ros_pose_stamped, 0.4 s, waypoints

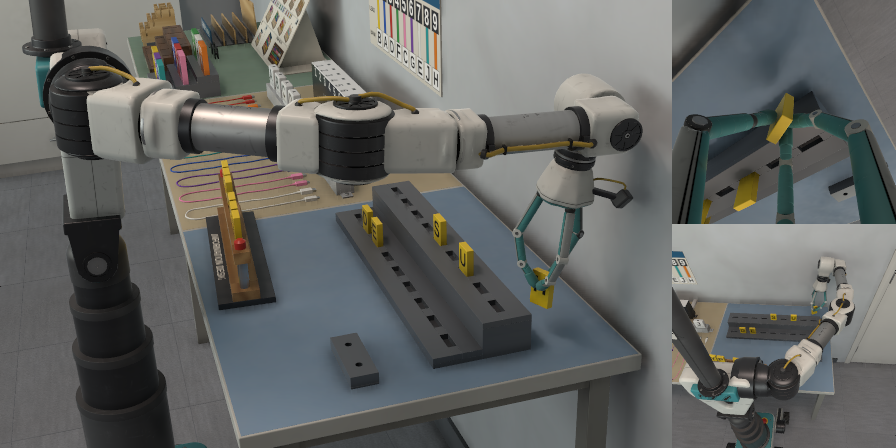R 666 -345 95, -17 10 -98, -92 -38 12, 6, tips 0 -15 199, 5 5 198, -5 5 199. Base. Camera 70 -1542 813, 21 89 -42, 97 -25 -6
pose: {position: {x: 0.6660, y: -0.3447, z: 0.0946}, orientation: {x: 0.825, y: -0.556, z: -0.100, w: 0.007}}
gripper: {position: 0.0065}
thumb: {thumb_x: 0.0000, thumb_y: -0.0146, thumb_z: 0.1989}
index: {index_x: 0.0052, index_y: 0.0052, index_z: 0.1980}
middle: {middle_x: -0.0046, middle_y: 0.0052, middle_z: 0.1988}
base: {forward: 0.0000, left: 0.0000, turn_left: 0.000}

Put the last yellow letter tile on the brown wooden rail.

pose: {position: {x: 0.6081, y: -0.2831, z: 0.1562}, orientation: {x: 0.807, y: -0.583, z: -0.097, w: -0.002}}
gripper: {position: 0.0000}
thumb: {thumb_x: 0.0000, thumb_y: -0.0016, thumb_z: 0.1943}
index: {index_x: -0.0021, index_y: -0.0036, index_z: 0.1939}
middle: {middle_x: 0.0046, middle_y: -0.0070, middle_z: 0.1937}
base: {forward: 0.0000, left: -0.0001, turn_left: 0.000}
